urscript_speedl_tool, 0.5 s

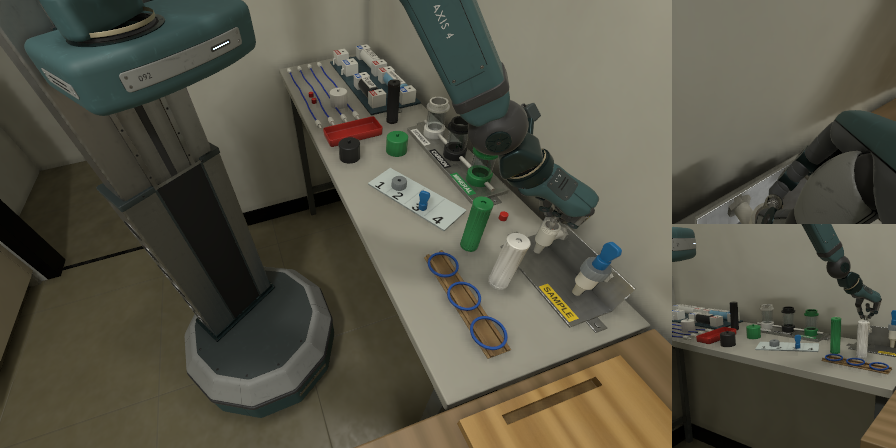R 357 454 414, 30 90 31, 72 0 -70, 4, tips 15 33 124, 16 58 126, 7 44 66. Base. Camera 576, -5 73 68, 100 7 0

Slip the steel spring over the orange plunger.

speedl(in_tool([-0.008, 0.001, 0.020, 0.00, 0.00, 0.00]), a=5)
rq_move(255)
set_thumb([0.000, 0.000, 0.000])
set_index([0.000, 0.000, 0.000])
set_middle([0.000, 0.000, 0.000])
set_base([0.000, 0.000, 0.000])
